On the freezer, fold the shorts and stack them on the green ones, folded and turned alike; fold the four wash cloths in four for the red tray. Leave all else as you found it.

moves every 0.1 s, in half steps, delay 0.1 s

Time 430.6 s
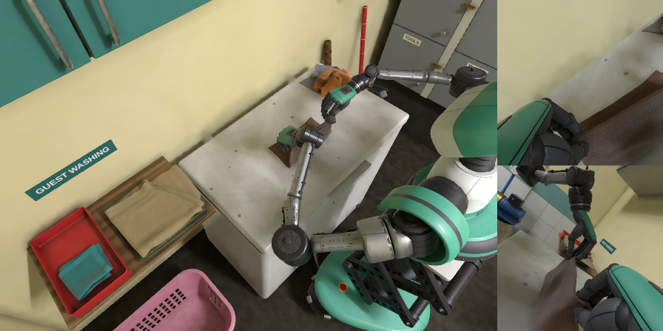C556 R571738469458587473426450454000t515550620i521558626m503557625r487550622l472552610e688703472 L532737435510599510559502419000t517451621i521441626m504446624r488448622l472446609e521705328

R479516526501496501500 L474518528
R481518524501496501500 L479518526499500499500
R483522522 L481520524499500499500
R483524522500498500500 L483524522499500499500
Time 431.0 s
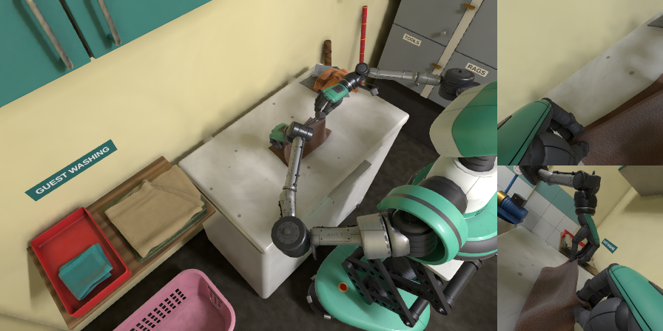C556 R566742476458587472428450452000t515550620i521559626m503557625r487550622l472552610e678706473 L526742442512599507558498419000t517451621i521441626m504446624r488448622l472446609e522706335

R484526521500496500500 L481526521499500499500
R485526519 L482528519499500499500
R485526519500498500500 L485528519
R485526519500498500500 L487526518
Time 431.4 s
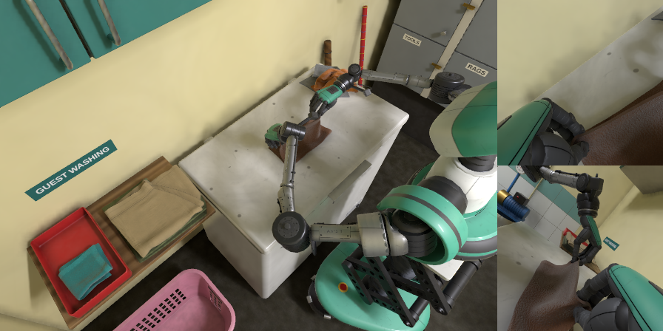C556 R562748480459587471429450450000t515550620i521559626m503557625r487550622l472552610e670708472 L522748447514599506558497419000t517451621i521441626m504446624r488448622l472446609e523708339

R487526518500496500500 L485526516
R488526516 L485526516
R489526515500498500500 L487526515
R489528515501498501500 L489526515
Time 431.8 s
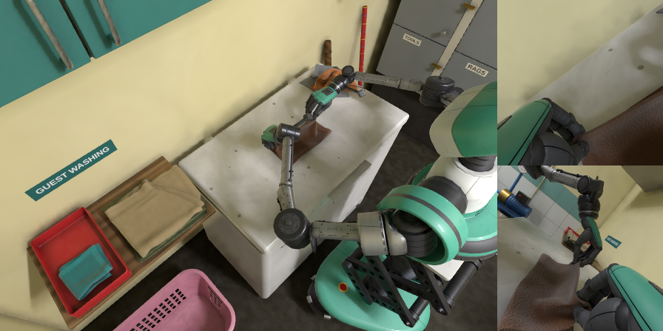C556 R560754484460586470431450449000t515550620i521559626m503557625r487550622l472552610e663711470 L519754450514599506558497419000t517451621i521441626m504446624r488448622l472446609e524710342

R489528515501496501500 L489528515
R491526513 L491528513
R493514507 L495516506
L497504500
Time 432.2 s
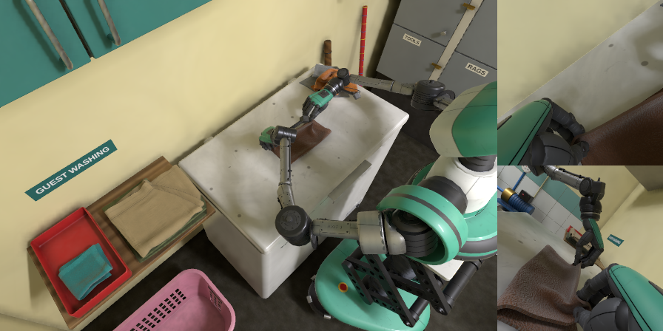C556 R558759487460586469432450447000t515550620i521559626m503557625r487550622l472552610e656712468 L517759453514599505558497419000t517451621i521441626m504446624r488448622l472446609e526712344

hold
hold
hold
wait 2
L499500499
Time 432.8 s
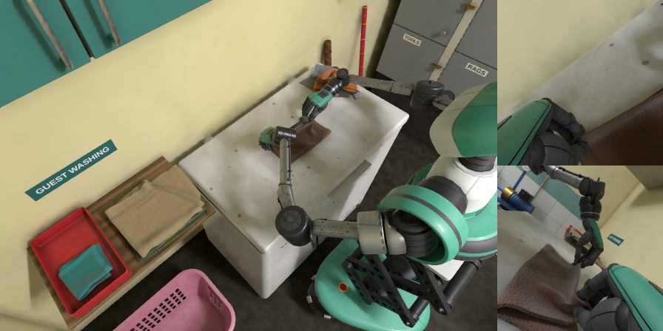C556 R557759486460586470432450447000t515550620i521559626m503557625r487550622l472552610e656712468 L517759453513599506558497419000t517451621i521441626m504446624r488448622l472446609e526712344

R503498500500498500500
hold
R500500500
hold
Rt505526484i498475489m502489495r500501500l500501500 L500498500t503473483i499524489m501508496
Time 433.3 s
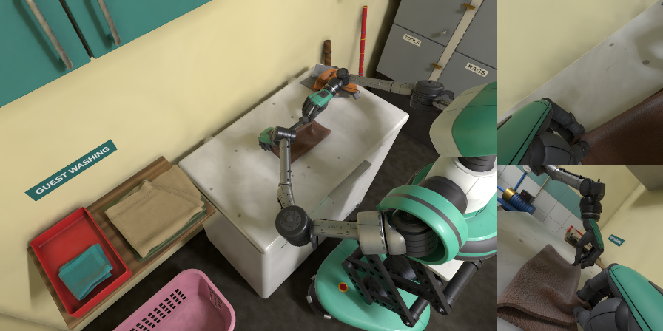C556 R558759486460586469432450446000t515550620i521559626m503557625r487550622l472552610e655712468 L517759453513599506558497419000t517451621i521441626m504446624r488448622l472446609e526712344

R500496500499502499500t503511495i499484494m502494497r500504500l500504500 Lt501488494i499515495m500503499r500497500l500497500
R501496501t501490502i499498498m501501499r500509500l500507500 Lt498509502i500502499m500495501r500492500l500493500
R501494501t500482504i499503499m501504500l500508500 L500498500t498517504i500498500m500493502r500492499l500492500
R501494501501500499500t500481505i498501499r500507500l500506500 Lt498518504i500498499m500492502r500493500l500493500
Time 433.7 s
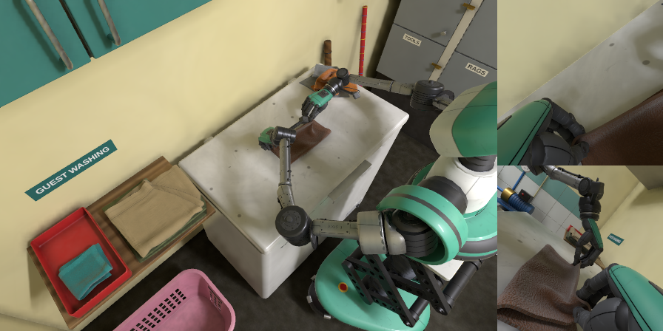C556 R558759487461587469431450447000t515547621i522560626m504559625r487556622l472557610e655712468 L517759453513599506558497419000t517455621i521440626m504444624r488444622l472442609e525712344

R501494501t500480503i499506499m500507500r500508500l500507500 L499496501t498518502i500494499m500491500r500492500l500492500
R501494501501500499500t500492501i500504500m500504500r500505500l500506500 Lt499506500i500496500m500496500r500496500l500496500
R503494503501500499500t500494500i500507500m500507500r500507500l500508500e503488506 L500496500497500500500t500506500i500493501m500494500r500493500l500493500
R506494505503500497500t500500499i501503500m500503500r500503500l500504500 L500494500t500501500i500497500m500497500r500496500l500496500
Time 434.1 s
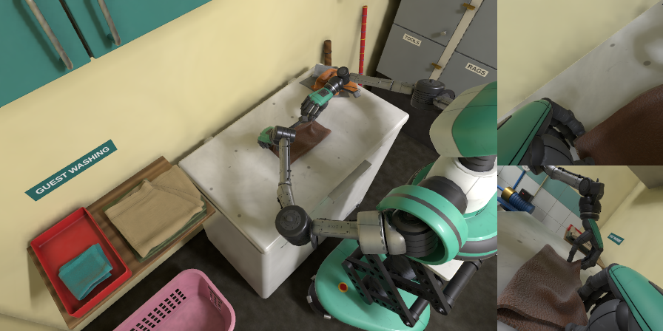C556 R558758487461587470431451447023t515527625i521564625m504565625r487565622l472566610e656711469 L517759453513599505558497419022t514472624i521436625m504435625r488436621l472434609e525712345

R510494509504500496500t500497500i500505500m500505500r500506500l500506500 L499488501500502500500t500503500i500496500m500496500r500495500l500495500
R516492512507500495500 L499484501501506501500t500503500i500497500m500497500r500496500l500496500
R522492515508500494500t500496500i500505500m500504500r500505500l500505500 L497476500500508503500t500503500i500496500m500497500
R522490515510500492500t500496500i500504500m500504500r500504500l500504500 L496472499500508503500t500504500i500497500m500497500r500497500l500497500e493482496
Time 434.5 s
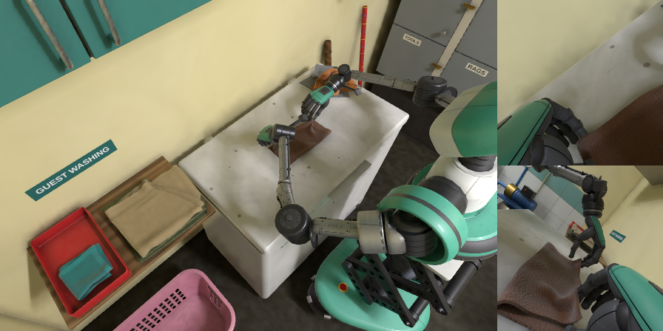C556 R561756489464589473429455445031t515524625i521570625m504570625r487571622l472573610e659708471 L516756453513599505556497417030t515476624i521431625m504430625r488430622l472428609e525711345

R516490512511500491500t500496500i500504500m500504500r500503500l500504500 L494472497500508503500i500498500
R512492508511500494500t500496500i500503500m500504500r500503500l500503500 L494476495501510501500t501503500i500497500m500497500r500497500l500497500
R504492501510500495500 L493478493503512503500
R500490497508500494500t500497500i500502500m500502500r500502500l500502500 L492478490503514503500t500503500i500497500m500497500r500497500l500497500
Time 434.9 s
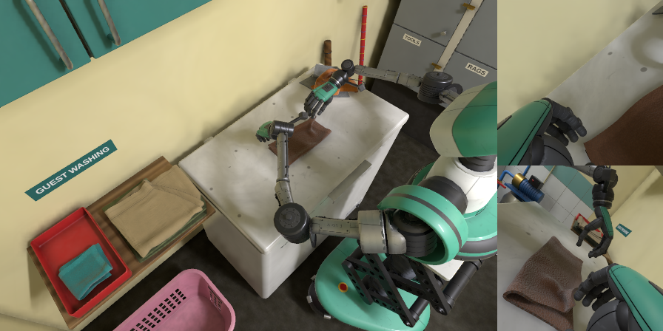C556 R564755492469593480427463442040t515519624i521574625m504575625r487575622l472577610e662705472 L515750452511599504550498413037t515479624i521427625m504427625r488426622l472425609e524708343

R501490496510502492500 L491480486503516503500
R503492494508502494500t500498500i500502500m500501500r500502500l500502500 L488480481502518504500t500503500i500497500m500497500r500497500l500497500
R501490493510500495500m500501500 L488482478502518504500
R502490491508500494500t500498500i500502500m500502500r500502500l500502500 L486482474504520504500t500503500i500497500m500497500r500497500l500497500
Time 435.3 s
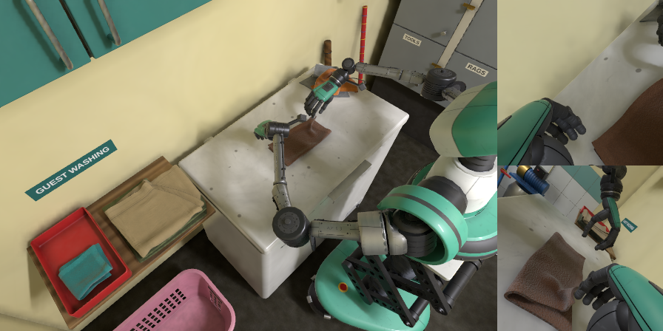C556 R564753491473595487425471441044t515517624i521576625m504576625r487577622l472579610e664703473 L513746449509600505539501408043t515482624i521424625m504424625r487423622l472421609e522706339

R504490490508500494500 L484482470504522504500
R504490490510500495500t500498500i500502500m500502500r500502500l500502500 L481480464504524504500t500503500i500497500m500497500r500497500l500497500
R505490488510502495500 L481482461504528504500i500498500
R506492487507502495500t500498500i500502500m500502500r500502500l500502499 L480482460506530505500t500503500i500497500m500497500r500497500l500497500
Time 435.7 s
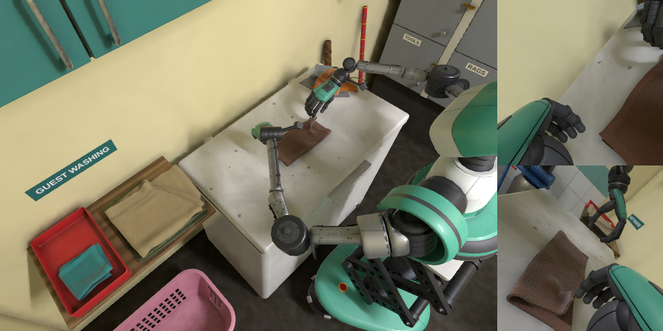C556 R565751489477597493424478439048t515515624i521578625m504579625r487579622l472581610e667700474 L509742442506600507522505403049t515485624i521421625m504421625r487420622l472418609e521705331

R505490486507500495500 L478484456506530505500
R505490486508500494500t501498500i500502500m500502500r500502500 L477484452506532505500t500503500i500497500m500497500r500497500l500497500
R508490483508500494500m500501500 L476486449506534505500
R509490481508500497500t500498500i500502500m500502500r500502500l501502500e514480505 L473486446506534505500t500503500i500497500m500497500r500497500l501498500
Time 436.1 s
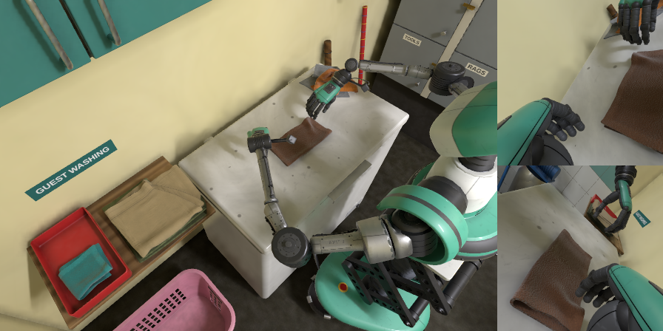C556 R566750486481598499423485439052t515513624i521580625m504581625r487581622l472583609e670698475 L504739433504599510499510401055t515488624i521418625m504418625r487417622l472415609e521704323

R508490480508500497500m500501500 L473486443506536505500
R506492484506500497500t500499500 L480488457506530503500m500499500r500499500
L489494479
L498498496
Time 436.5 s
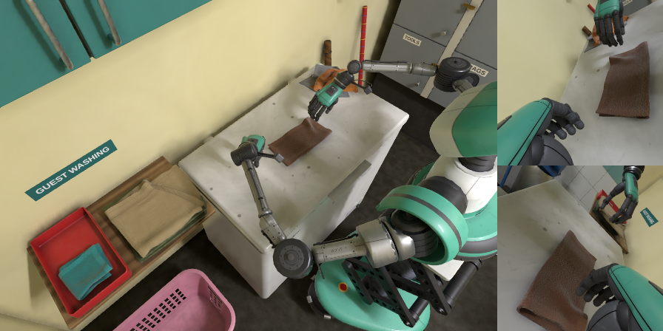C556 R568748483483599504422489438055t515512625i521582625m504582625r487582622l473585609e672695475 L500736423504599514476514404060t515490624i521416625m504416625r487415622l473413609e521703318

R500500500 L501500501499500501500
hold
hold
R499518499501500499500l500499500
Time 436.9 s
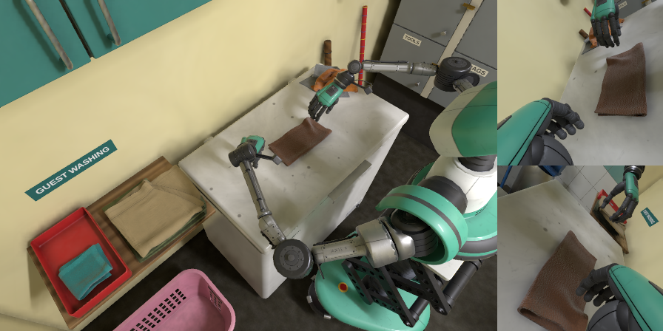C556 R568748483483599504422489438055t515512625i521582625m504582625r487582622l473585609e672695475 L500736423503599513476514404060t515490624i521416625m504416625r487415622l473413609e521703318

R498536496503498497500t500501500i500499500r500499500
R498540496503498497500m500499500
R498536496
R500530497
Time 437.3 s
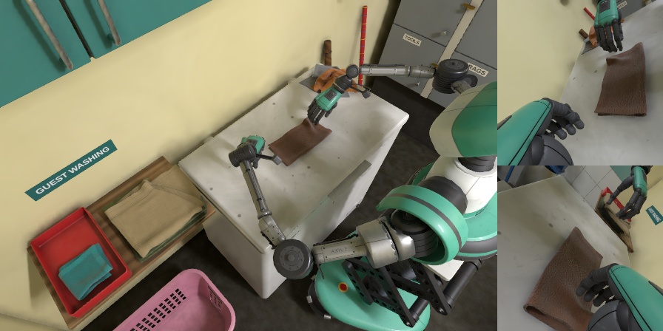C556 R568755483485599505423492437054t515513625i521581625m504581625r487582622l473584609e670698475 L500736423503599513476513404060t515490624i521416625m504416625r487415622l473413609e521703318

R500528497
R500524500
R500522500
R500516500
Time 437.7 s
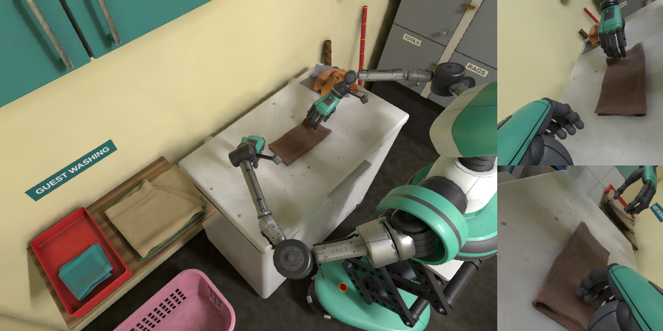C556 R568761482485599505423492437053t515513625i521581625m504581625r487582622l473584609e670700474 L500736423503599513476513404060t515490624i521416625m504416625r487415622l473413609e521703318

R499510499t500502500i500498500m500498500r500498500l500498500
Rt500508499i500496500r500494500l500494500
R501504499t501519497i500491499m500495499
Rt502531492i500483497m500491498r500495500l500495500
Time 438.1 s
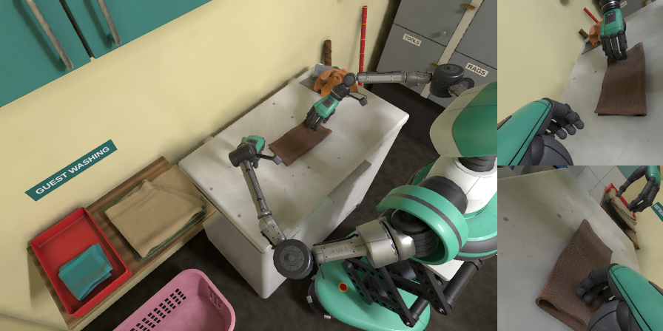C556 R567762482485599505423492437047t515517624i521579625m504579625r487578622l473580609e669701474 L500736423503599513476514404060t515490624i521416625m504416625r487415622l473413609e521703318

R501502501499500501500t503532490i500481496m500489497r500495500l500495500
R501502501t501516496i500487498m500491499r500493500l500493500
R501502501499498501500t500498502i500496500r500492500l500492500
Rt499489505i500500502m500499502r500493500l500493500
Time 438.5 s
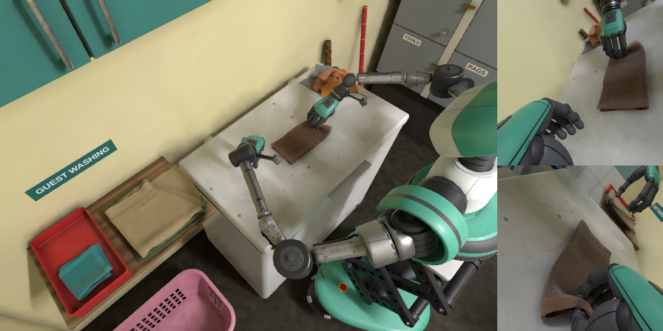C556 R567762482484599505423490437007t517544618i521565623m504568623r487571622l473572609e670701474 L500736423503599513476513404060t515490624i521416625m504416625r487415622l473413609e521703318

R500502500499500501500t499489504m500499501r500494500l500495500
Rt499490503i500502501m500500501r500498500l500498500
R500502500499500501500t499492502i500503501r500502500l500502500
Rt499493502i500504501m500501501r500504500l500504500
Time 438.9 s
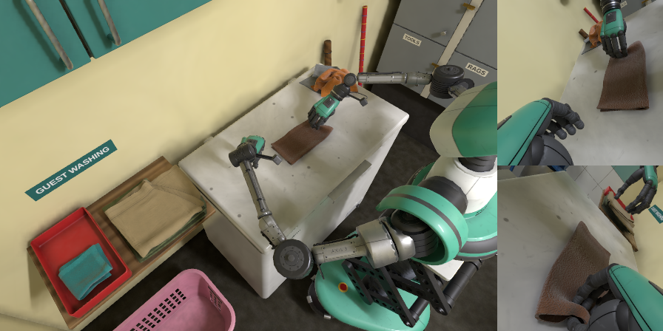C556 R567762482483598504423489437019t515532623i521564624m504567624r487564622l473567609e670702474 L500736423503599513476514404060t515490624i521416625m504416625r487415622l473413609e521703318

R500502500499500501500t500497501i500501501m500499501r500501500l500501500
Rt501506499i500499500m500499500r500496500l500496500
R501504499499500501500t502516496i500493499m500496499r500495500l500495500
Rt503528490i500487496m500493498r500496500l500496500
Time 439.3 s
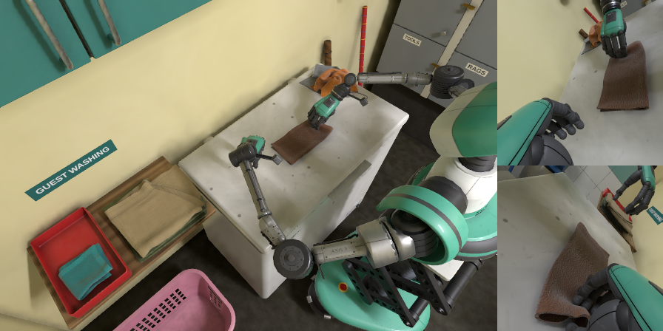C556 R567762482482598503423487437019t515531623i521564625m504566625r487565622l473567609e670702474 L500736423503599513476514404060t515490624i521416625m504416625r487415622l473413609e521703318

R501504501499498501500t504535482i499480492m501489496r500497500l500497500
Rt504530483i499480492m501490496r500497500l500497500
R501502499499500501500m500491497r500497500l500497500 L500500500
Rt504526485i499479492m500491497
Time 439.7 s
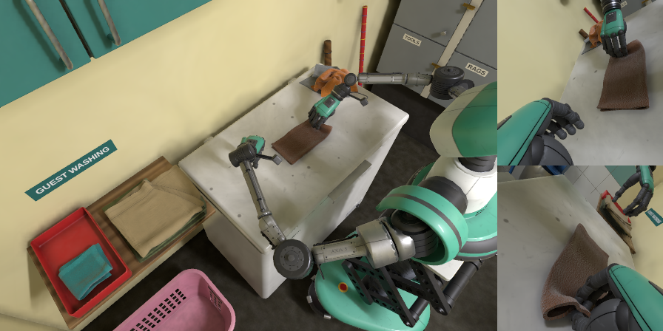C556 R567762482480598502424486437001t516546619i521562625m505561624r487560622l473562609e671703474 L500736423503599513476514404060t515490624i521416625m504416625r487415622l473413609e521703318

R500504500t505525485i499477491m500490496r500497500l500497500
Rt505524486
Rt505526485i500476490m501489496r500497500l500498500
Rt505526484i499475490l500498500
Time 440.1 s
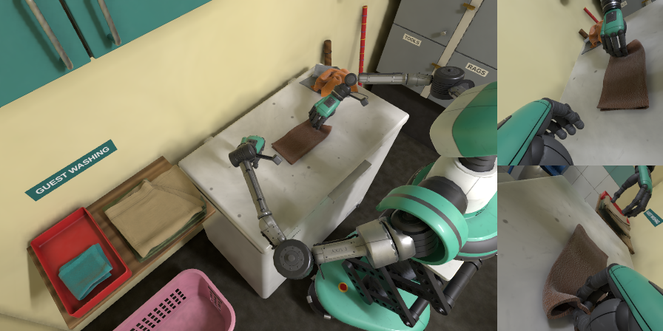C556 R567762482480598501424485437000t516547619i522562625m504560624r487557622l473559609e671703474 L500736423503599513476514404060t515490624i521416625m504416625r487415622l473413609e521703318

Rt504526484m500489496
R501504499t504527484r500499500l500498500
Ri500475489m500489495r500499500
R501502501t506527483i501474489r500498500
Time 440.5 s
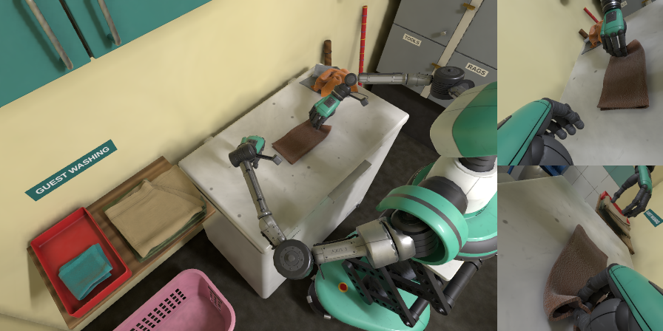C556 R567762482480598501424485437000t514548619i518562626m503559624r487555622l473557609e671703474 L500736423503599513476514404060t515490624i521416625m504416625r487415622l473413609e521703318

Rt506527483m501488495l500499500
hold
hold
R497486497503500497500t506528483i501473489e497484503
R493470493505500494500l500499500e493474505
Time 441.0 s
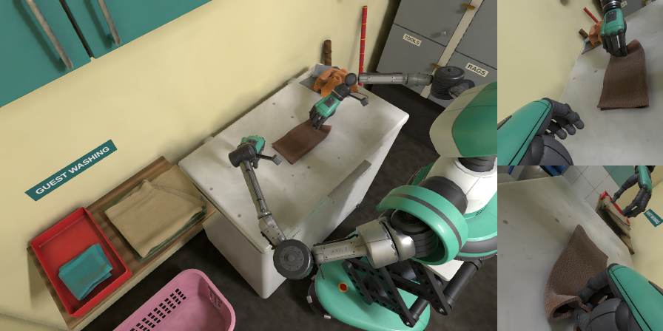C556 R567762482480598501424485437000t514548620i519562626m503559625r487554622l473556609e671703474 L500736423503599513476514404060t515490624i521416625m504416625r487415622l473413609e521703318

R487460491505502494500m502488495r500499500e490472505
R487460488505502494500t505528482i499474488r500498500l500498500
R485462487507502493500m502489495
R484466488507502493500t505528482
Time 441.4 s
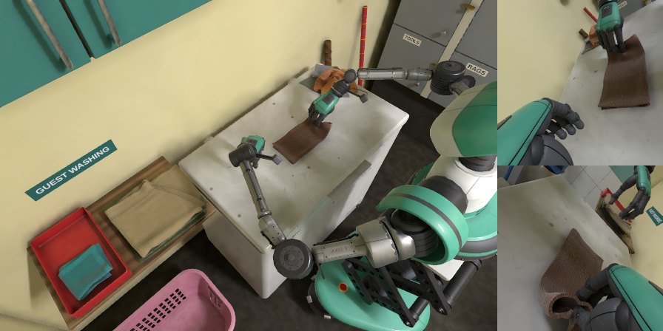C556 R565754480485599506423492437000t515549620i521560626m504557624r487553622l472554609e668696475 L500736423503599513476513404060t515490624i521416625m504416625r487415622l473413609e521703318

R481468485507500493500
R481470482507500490500
R479470481507502490500
R476472481508502491500
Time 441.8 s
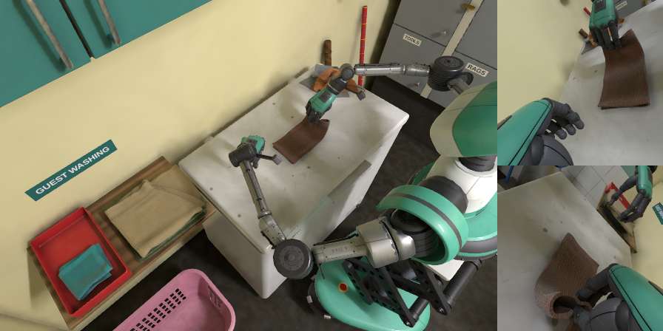C556 R561748477491599511422500437000t516550620i521560626m505557624r487552622l472554609e663692475 L500736423503599513476513404060t515490624i521416625m504416625r487415622l473413609e521703318

R474472479508502491500
R473476476509502490500
R472478474509502490500e459470492
R472480474509502490500
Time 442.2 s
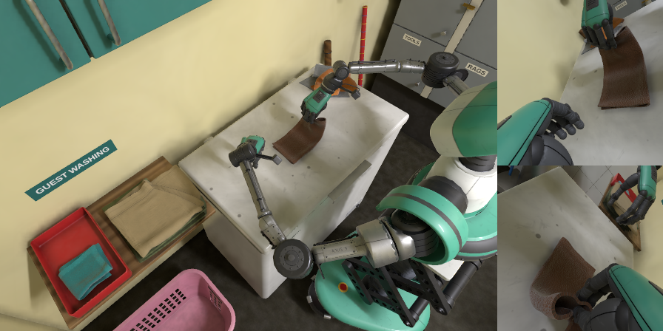C556 R556742472499599517421509439000t516550620i521560626m505557624r487552622l472554609e655686474 L500736423503599513476513404060t515490624i521416625m504416625r487415622l473413609e521703318

R482486484
hold
hold
hold
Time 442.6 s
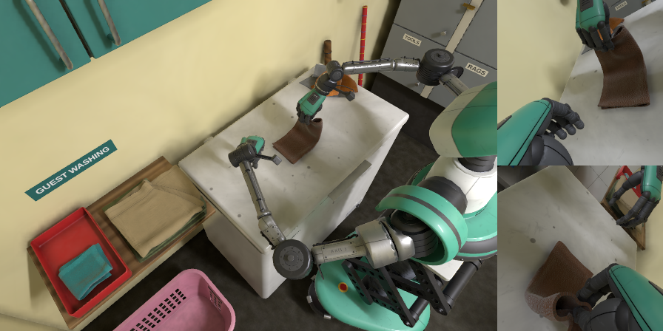C556 R553740469502598520421514440000t516550620i521560626m505557624r487552622l472554609e652684473 L500736423503599513476514404060t515490624i521416625m504416625r487415622l473413609e521703318

R500500500
hold
hold
hold
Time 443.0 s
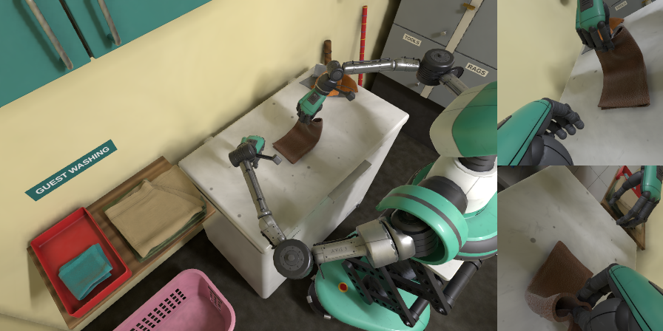C556 R553740469502598520421514440000t516550620i521560626m505557624r487552622l472554609e652684473 L500736423503599513476513404060t515490624i521416625m504416625r487415622l473413609e521703318

hold
R487500488504502496500 L494500495500506500500
R472502474507502490500 L490500491500512500500
R466504469509502487500 L487500488501516499500
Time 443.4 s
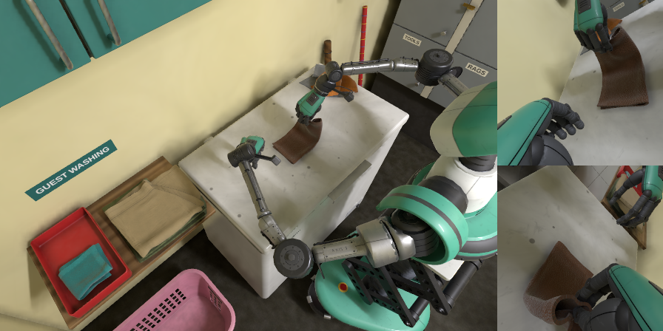C556 R550740467506597522421518441000t516550620i521560626m505557624r487552622l472554609e647684471 L499736422504599513472513405060t515490624i521416625m504416625r487415622l473413609e521703318

R466504472509502490500 L485500489501518499500
R469506475509502490500 L488500489500518500500
R471508476509502490500 L491498492500518500500
R473510476509500490500 L491500492500518500500e496494516
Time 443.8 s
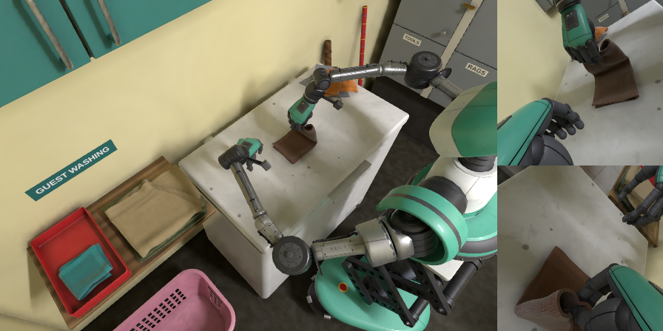C556 R543742462515595528423529444000t516550619i521560626m505557624r487552622l472554609e636682466 L496736419506599513459514410060t515490624i521416625m504416625r487415622l473413609e521704321

R473512476508500491500e456492471 L491500492500520500500
R473514476508502491500 L490502491500520500500
R474516479508502491500 L491502492500520500500
R476522478508502491500 L491502492500522500500
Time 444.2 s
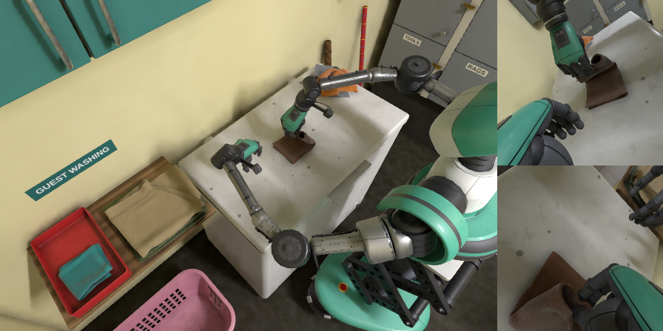C556 R538745457522592533425538446000t516550619i521560626m505557624r487552622l472554609e626682459 L494737418508599512446514417060t515490624i521416625m504416625r487415622l473413609e521703326

R476524478508502491500 L490502493500524500500
R478528480508502491500 L490504493500524500500
R479528481508500491500 L493504493500522500500
R488518489505500494500 L497502497500514500500
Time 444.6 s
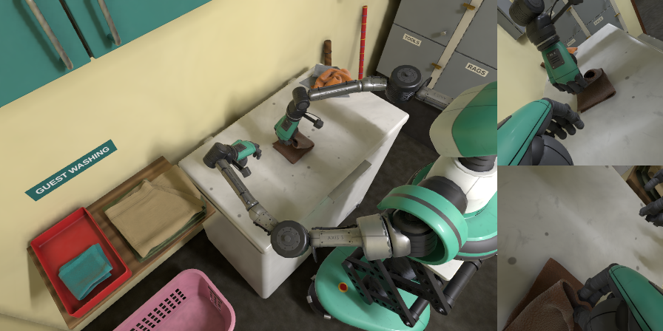C556 R533751453529588538427546449000t516550619i521560626m505557624r487552622l472554609e618685450 L492738416510599511433515428060t515490624i521416625m504416625r487415622l473413609e521703333

hold
hold
R501498499 L501498499
hold
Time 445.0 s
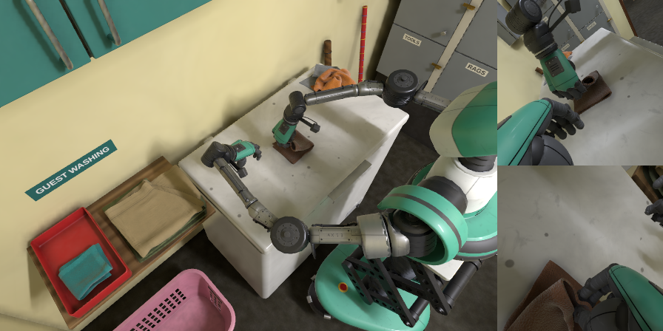C556 R533752452529587539427547450000t516551619i521560626m505557624r487552622l472554609e617685449 L492738416510599510431515429060t515490624i521416625m504416625r487415622l473413609e521702334

hold
hold
hold
hold
R500500500t504522487i499477490m500490496r500501500l500501500e501512501
